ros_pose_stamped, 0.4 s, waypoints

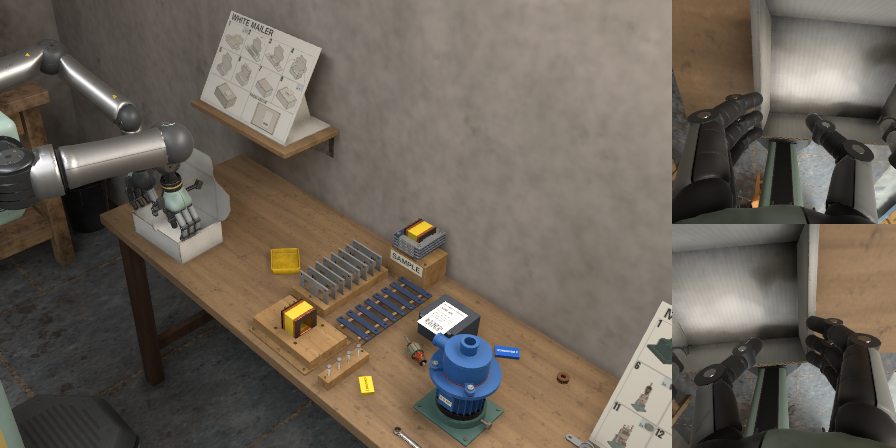R 534 -98 895, 6 -3 -100, 5 -100 3, 50, tips 0 -35 145, 23 33 146, 0 33 146, -23 33 145. L 523 64 896, 6 2 -100, 5 -100 -1, 50, tips 0 35 145, 23 -32 146, 0 -33 147, -23 -33 145. Base. Camera -365 -1658 2160, 57 58 -58, 72 -69 2
right_pose: {position: {x: 0.5340, y: -0.0980, z: 0.8947}, orientation: {x: 0.999, y: 0.027, z: 0.029, w: 0.014}}
right_gripper: {position: 0.0500}
right_thumb: {thumb_x: 0.0000, thumb_y: -0.0350, thumb_z: 0.1451}
right_index: {index_x: 0.0230, index_y: 0.0332, index_z: 0.1464}
right_middle: {middle_x: 0.0000, middle_y: 0.0327, middle_z: 0.1462}
right_ring: {ring_x: -0.0230, ring_y: 0.0333, ring_z: 0.1450}
left_pose: {position: {x: 0.5230, y: 0.0643, z: 0.8960}, orientation: {x: -0.999, y: -0.027, z: -0.028, w: 0.008}}
left_gripper: {position: 0.0497}
left_thumb: {thumb_x: 0.0000, thumb_y: 0.0346, thumb_z: 0.1450}
left_index: {index_x: 0.0230, index_y: -0.0324, index_z: 0.1462}
left_middle: {middle_x: 0.0000, middle_y: -0.0328, middle_z: 0.1466}
left_ring: {ring_x: -0.0230, ring_y: -0.0326, ring_z: 0.1454}
base: {forward: 0.0000, left: 0.0000, turn_left: 0.000}

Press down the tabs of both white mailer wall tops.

right_pose: {position: {x: 0.5325, y: -0.0992, z: 0.8929}, orientation: {x: 0.999, y: 0.026, z: 0.032, w: 0.002}}
right_gripper: {position: 0.0506}
right_thumb: {thumb_x: 0.0000, thumb_y: -0.0346, thumb_z: 0.1451}
right_index: {index_x: 0.0230, index_y: 0.0333, index_z: 0.1464}
right_middle: {middle_x: 0.0000, middle_y: 0.0329, middle_z: 0.1470}
right_ring: {ring_x: -0.0230, ring_y: 0.0331, ring_z: 0.1493}
left_pose: {position: {x: 0.5236, y: 0.0664, z: 0.8982}, orientation: {x: -0.999, y: -0.027, z: -0.031, w: 0.003}}
left_gripper: {position: 0.0504}
left_thumb: {thumb_x: 0.0000, thumb_y: 0.0345, thumb_z: 0.1450}
left_index: {index_x: 0.0230, index_y: -0.0335, index_z: 0.1462}
left_middle: {middle_x: 0.0000, middle_y: -0.0334, middle_z: 0.1468}
left_ring: {ring_x: -0.0230, ring_y: -0.0335, ring_z: 0.1485}
